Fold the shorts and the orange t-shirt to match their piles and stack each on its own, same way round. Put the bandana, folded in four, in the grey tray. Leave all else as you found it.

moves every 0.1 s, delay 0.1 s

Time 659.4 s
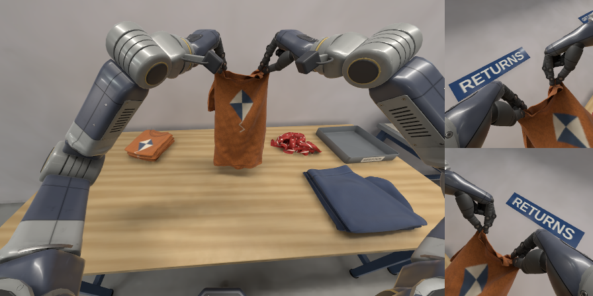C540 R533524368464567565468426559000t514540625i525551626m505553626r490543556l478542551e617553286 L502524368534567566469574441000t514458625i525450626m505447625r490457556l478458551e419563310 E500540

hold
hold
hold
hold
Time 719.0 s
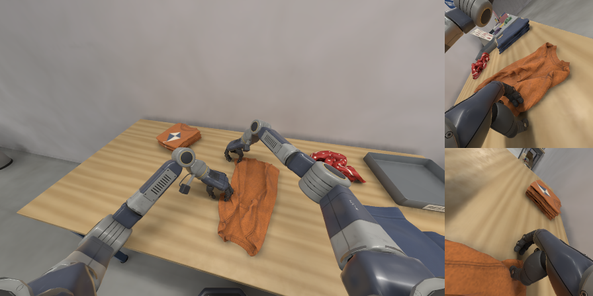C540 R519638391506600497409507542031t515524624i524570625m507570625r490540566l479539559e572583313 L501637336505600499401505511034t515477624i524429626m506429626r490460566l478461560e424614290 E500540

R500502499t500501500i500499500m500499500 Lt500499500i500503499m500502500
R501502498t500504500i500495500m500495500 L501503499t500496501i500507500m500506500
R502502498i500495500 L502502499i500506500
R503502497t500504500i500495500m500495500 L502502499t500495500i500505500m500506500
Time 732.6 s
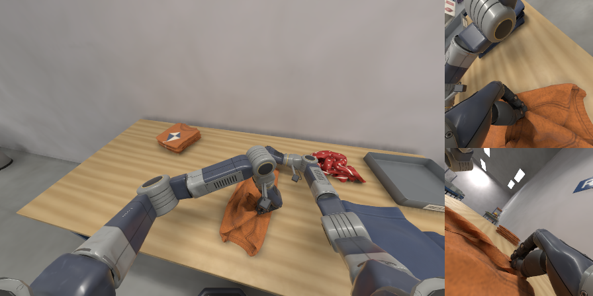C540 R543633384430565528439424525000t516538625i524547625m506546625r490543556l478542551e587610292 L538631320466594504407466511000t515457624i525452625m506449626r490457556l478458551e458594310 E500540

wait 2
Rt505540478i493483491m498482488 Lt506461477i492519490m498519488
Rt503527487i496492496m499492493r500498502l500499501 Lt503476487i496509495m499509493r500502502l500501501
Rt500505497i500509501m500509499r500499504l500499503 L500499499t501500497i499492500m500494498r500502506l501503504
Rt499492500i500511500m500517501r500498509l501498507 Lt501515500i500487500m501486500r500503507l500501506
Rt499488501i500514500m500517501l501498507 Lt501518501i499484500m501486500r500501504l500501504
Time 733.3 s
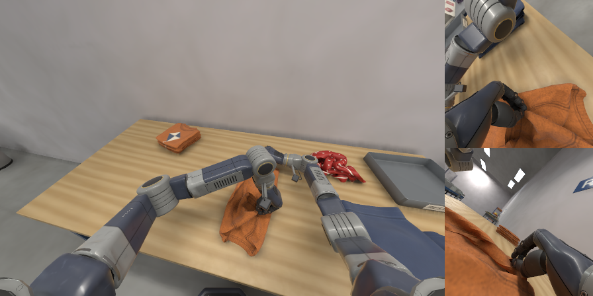C540 R543633384430565528439424525000t516540623i524553626m506552624r490542559l478541553e587610292 L538631320466594504407466511000t514457623i524447625m505445624r490459560l479460554e458594310 E500540

Rt499488501i500513500m500512501 Lt500516502i499487500m501490501r500501503l500500502
Rt500495500i500507500m500504500r500500502 L499500499t500505500i499494500m500497500l500500502
Rt500499500i500501500m500499500 Li500499500r500500502
Rt500501500 Lt500499500m500501500r500500502
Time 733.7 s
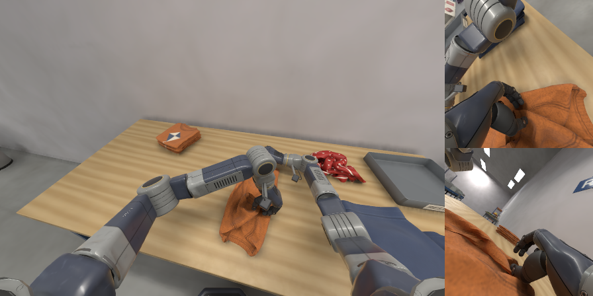C540 R543633384430565528439424525023t515528624i524566625m506566625r490540566l479539559e587610292 L538631320466594504407466511025t515473624i523433625m506433625r490461564l478460558e458594310 E500540

R500498498 Lr500499502l501501502
L500499499
R500499498
L500499498
R500499499
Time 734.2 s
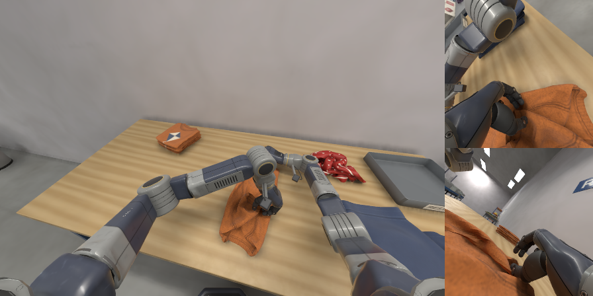C540 R544633384430565528439424525021t515529624i524565625m506565625r490540566l479539559e587610292 L538631320466594504407466511024t515473624i524434625m507434625r490460566l479461560e458594310 E500540

L500500499
hold
hold
L499499499
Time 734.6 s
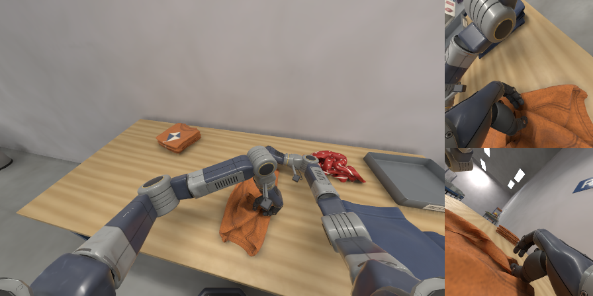C540 R544633384430565528439424525021t515529624i524565625m506565625r490540566l479539559e587610292 L538631319466594504407466511024t515473624i524434625m507434625r490460566l479461560e459594310 E500540

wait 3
R506496496 L500494499500500499500
R513493494500499499500 L500487498500500498500
R518489492499500497500e514494495 L500481498500499497500
R520485491498501494500 L498477500500499496500
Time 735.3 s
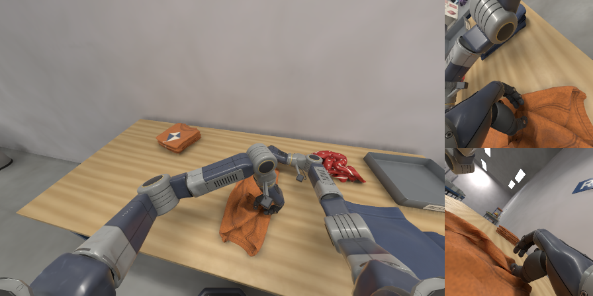C540 R548631383430566528438425524021t515529624i524565625m506565625r490540566l479539559e589610291 L539628319468595504406468511024t515473624i524434625m507434625r490460566l479461560e459593311 E500540

R519481490496502491500 L493476502500498494500
R515479489495502489500 L488476504499497493500
R511477489495503487500 L483478506499496493500
R510477489494504487500 L480479508499496493500e478499501
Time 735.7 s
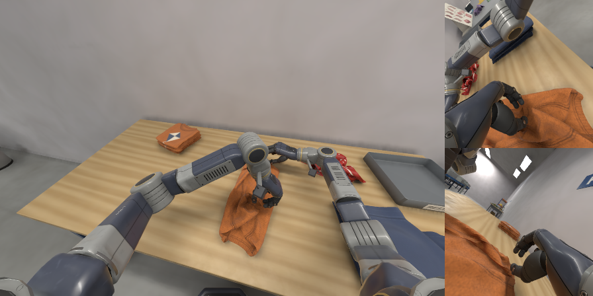C540 R556624379441577525429436531021t515529624i524565625m506565625r490540566l479539559e597608286 L536618321476597502403476508024t515473624i524434625m507434625r490460566l479461560e454592311 E500540

R510479488494504487500 L479482509500496493500
R510481488494504488500 L479485509500496494500
R510483487494505490500 L479488510500495495500
R510484486494507491500e516488491 L479490511500493496500
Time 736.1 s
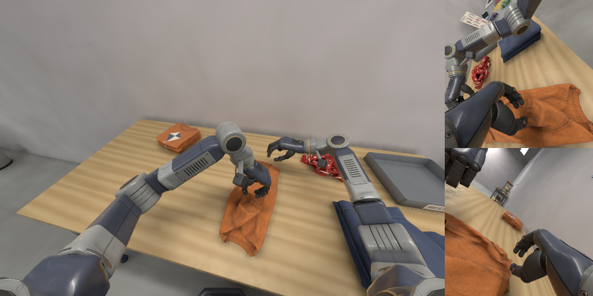C540 R562616374459589521421454541021t515529624i524565625m506565625r490540566l479539559e605604282 L528611325486599501401486501024t515473624i524434625m507434625r490460566l479461560e445593311 E500540

R509485485494508492500e516488489 L478491513500492497500
R508486484494508492500 L477491515500492497500
R508487483494508492500 L476491517501492497500
R507488482494508492500 L476492518501492497500
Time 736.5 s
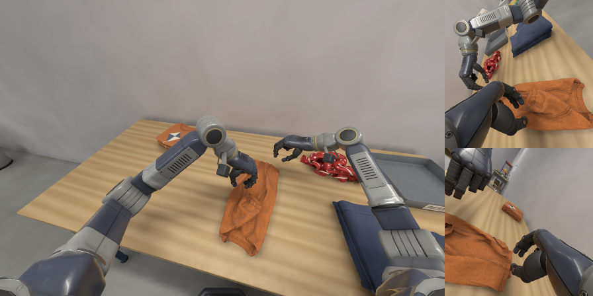C540 R567610368473595517422468554021t515529624i524565625m506565625r490540566l479539559e612599277 L518607331491600500401491490024t515473624i524434625m507434625r490460566l479461560e437594309 E500540

R507488482494508492500 L475493520500492497500
R507489481494507492500 L473494521500492497500
R506491480494507492500 L472495523501492497500
R505492479495508493500e511487491 L473497523501492497500
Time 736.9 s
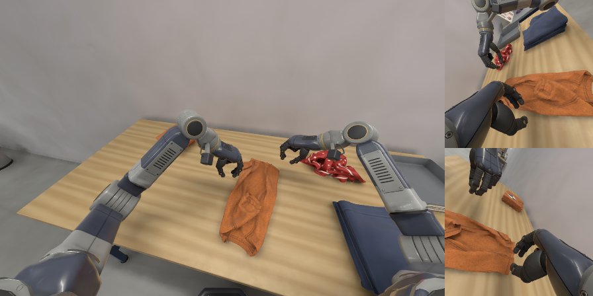C540 R571606360486598511426482565021t515529624i524565625m506565625r490540566l479539559e617595273 L508604341496600500403496477024t515473624i524434625m507434625r490460566l479461560e430595307 E500540

R504493483496507494500 L477498520501493497500e487499496
R502496487497504495500 L483498514500495498500
R500498493498502497500 L491499507
R500499497
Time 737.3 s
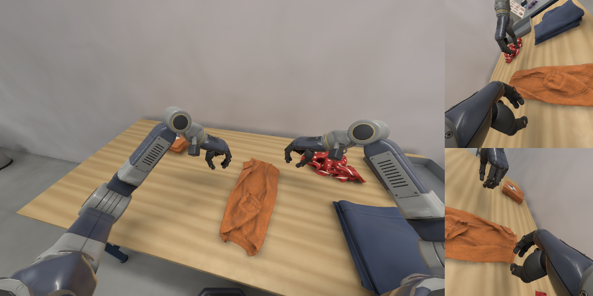C540 R573604353495600506431492572021t515529624i524565625m506565625r490540566l479539559e621590270 L499603349500600500405500469024t515473624i524434625m507434625r490460566l479461560e424595305 E500540

hold
L499499499501500500500
hold
hold
